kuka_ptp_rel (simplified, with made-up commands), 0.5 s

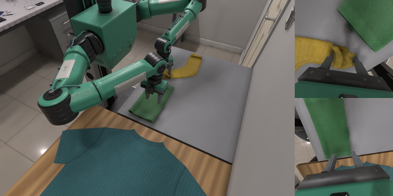R joints 107 58 -98 123 -79 91 -26, 470 -255 882, -1 0 -100, 100 0 -1, 50. L joints 104 22 -109 128 89 -75 50, 394 44 776, 6 5 -100, -81 -58 -8, 65. Torso joints 459. Base. Camera 710 -770 1531, -31 58 -75, 89 47 0

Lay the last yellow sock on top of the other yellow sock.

L: PTP_REL {A1 -0.04, A2 1.76, A3 -0.36, A4 -0.70, A5 -0.29, A6 0.11, A7 -2.62}
L: GRIP(55.0)
